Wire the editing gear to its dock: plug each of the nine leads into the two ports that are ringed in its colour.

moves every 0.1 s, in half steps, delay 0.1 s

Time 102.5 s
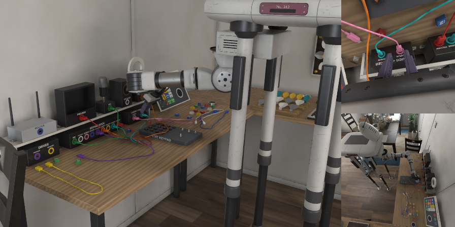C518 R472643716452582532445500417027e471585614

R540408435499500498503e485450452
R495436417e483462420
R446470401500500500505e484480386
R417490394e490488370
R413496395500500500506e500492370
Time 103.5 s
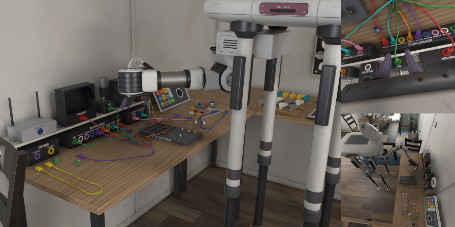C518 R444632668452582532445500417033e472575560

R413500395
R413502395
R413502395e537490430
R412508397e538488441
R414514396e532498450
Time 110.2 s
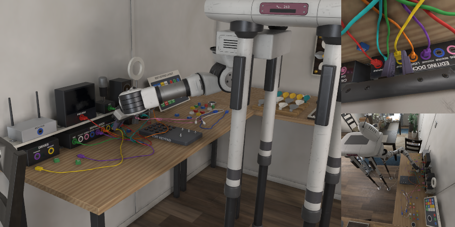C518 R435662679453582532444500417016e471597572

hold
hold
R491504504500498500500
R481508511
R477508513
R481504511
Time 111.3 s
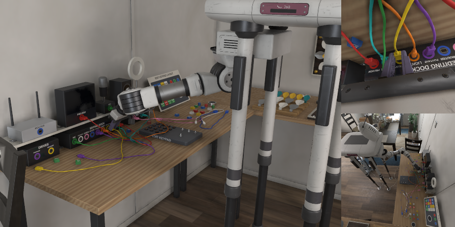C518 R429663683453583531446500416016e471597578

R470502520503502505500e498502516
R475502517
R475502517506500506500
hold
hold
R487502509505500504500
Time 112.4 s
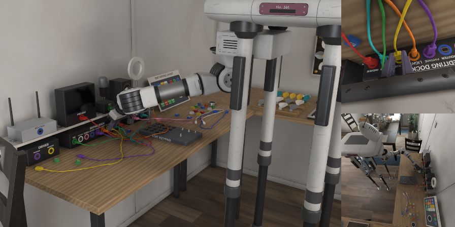C518 R429663683453582531445500416027e470597578

hold
R502498499
R512486489
R526472481
R540454473e501476466
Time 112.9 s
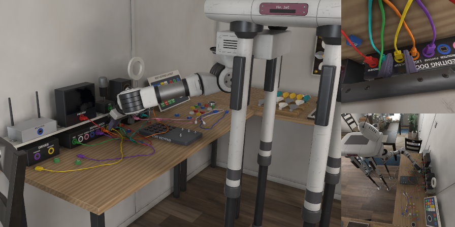C518 R431660682452582531445500416027e471596575

R550440467e501466458
R558424461e502458453
R563412453500500500503e506454448
R555404442500500500503e512448442
R536408428499498498506e519448427
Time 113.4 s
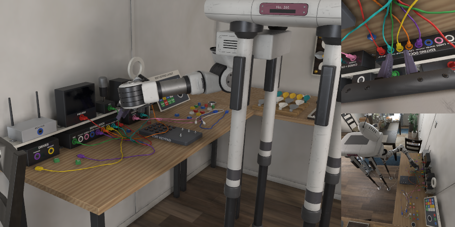C518 R446638669452582532445500416032e472585562

R488438410499496498500e530460412
R443472396e542476405
R417492390500496500500e549490407
R411500389500496500500e549496419
R414512389500496500500e548504432
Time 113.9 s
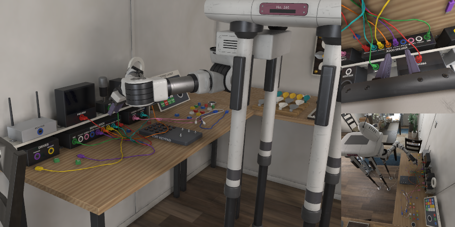C518 R431632642451582530448500415033e483580540

R416528392500496500500e547510437
R423552400500496500500e539524455
R430572410500496500500e533538466
R440578425500496500500e523536480
R452576438
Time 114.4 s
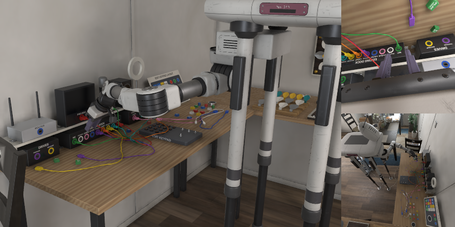C518 R414646620451582528451501413033e492586528

R468560456
R480542470500498500500
R490520485
hold
hold
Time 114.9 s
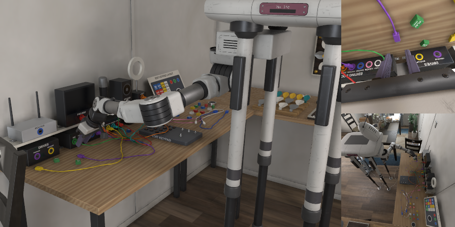C518 R409655613451582528452501413033e494591527

hold
R499520503
R498542501
R498556501500502500500e502528506
R500556500e500524507
R501548502
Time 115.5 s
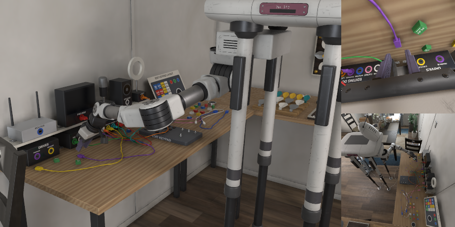C518 R409665613451582528451500413033e494596529

R502538499
R499522498
hold
R500504500
R500504500500500500467
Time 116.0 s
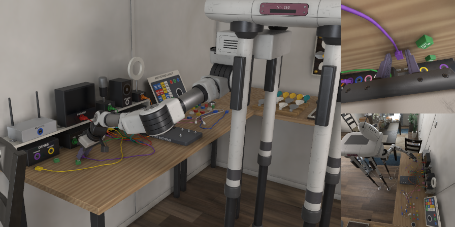C518 R409670613450582528451500413033e494599530

hold
hold
hold
hold
hold
hold
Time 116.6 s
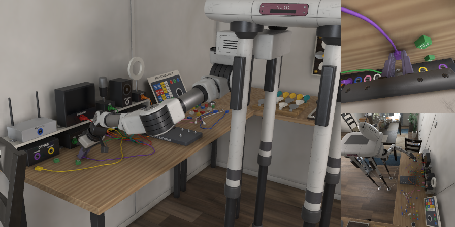C518 R408670613450582528451500413016e494599530

hold
R501486502
R498464501
R488436493e494456492
R478422486500502500500
R461420471500504500500
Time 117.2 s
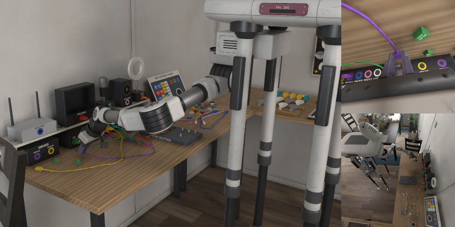C518 R407661612450582528451500413016e494592528

R447430456500506500500
R433448443500506500500
R429468437500506500500e492482506
R426488432e487498513
R427502433498504501500e485508517
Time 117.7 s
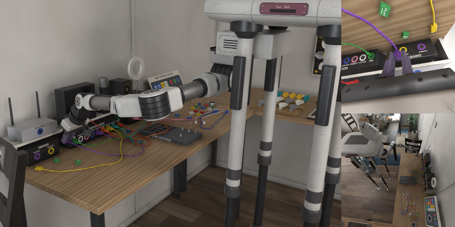C518 R392647599452582531446501416016e492585529

R437526448
R447544468
R463556488
R477558501
R486550507500500500500
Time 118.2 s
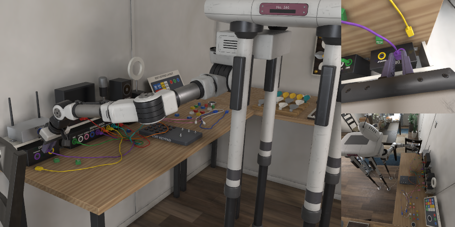C518 R379656590453582531445500416016e487594536

R490538507
R496522505e497508509
Re497496502
hold
hold
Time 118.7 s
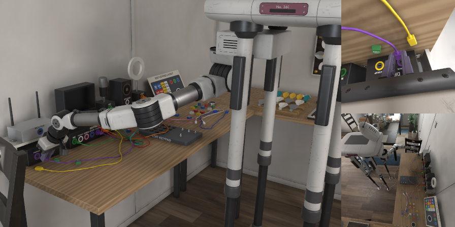C518 R377662591453582531445500416016e486596538

R487500506500502500500
R476500511
R476502514
R482500512
R482500512501500502500
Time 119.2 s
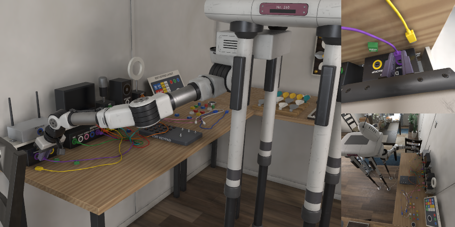C518 R373663593453582532444500417016e483597543

R480500513
R473502518502500503500
R470502520
R472502519502498506500
hold
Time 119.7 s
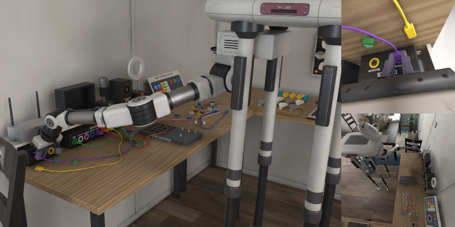C518 R370662595454583532444501417016e481597547

hold
R488500508502500506500
R497500502501500504511
hold
R498500504
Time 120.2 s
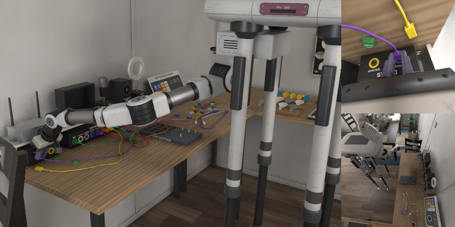C518 R370662595454583531445500417016e481597547

hold
hold
hold
R502496499
R510484493e505484482
